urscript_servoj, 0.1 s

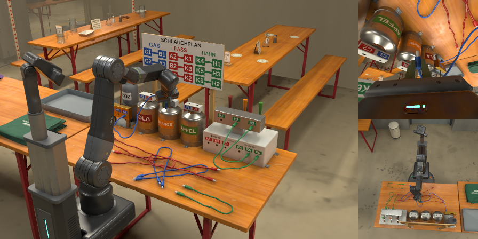R joints 1 26 74 28 57 114, 637 16 268, 42 39 -82, -78 61 -11, 15. Torso joints 374. Base. Camera -946 -1060 1099, 76 48 -43, 53 -85 -1
servoj([0.0260, 0.4530, 1.2884, 0.4914, 0.9969, 1.9845])
rq_move(221)
set_torso([0.374])
set_base([0.000, 0.000, 0.0000])

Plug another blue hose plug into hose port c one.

servoj([0.1292, 0.4802, 1.2360, 0.7009, 0.9246, 1.9483])
rq_move(254)
set_base([0.000, 0.000, -0.0001])
